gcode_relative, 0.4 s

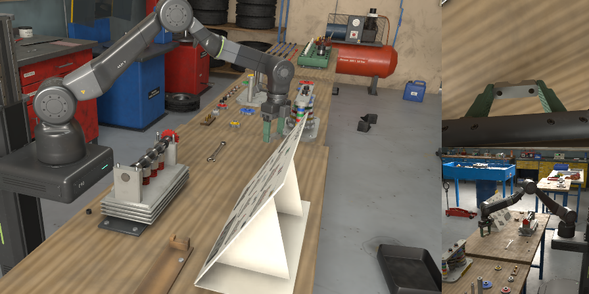R 675 300 903, 1 0 -100, 43 90 0, 67. Base. Camera 840 -980 1400, -24 89 -40, 96 28 5

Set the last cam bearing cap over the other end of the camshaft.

G91 G1 X-62.3 Y-67.1 Z29.6 A0.0 B0.4 C-15.1 S56.9
